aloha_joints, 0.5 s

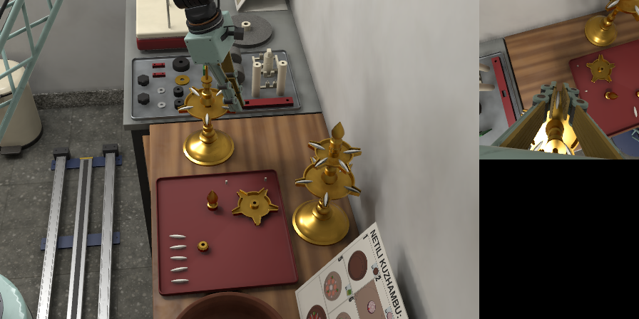R joints 38 45 96 -30 39 101, 633 -601 205, -14 -29 -95, -91 42 0, 12. Torso joints 220. Camera -563 -461 1283, 67 -9 -74, -11 -99 2
[0.658, 0.777, 1.678, -0.525, 0.680, 1.760, 0.07, 0.220]

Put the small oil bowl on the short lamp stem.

[0.682, 0.748, 1.680, -0.459, 0.695, 1.682, 0.07, 0.220]
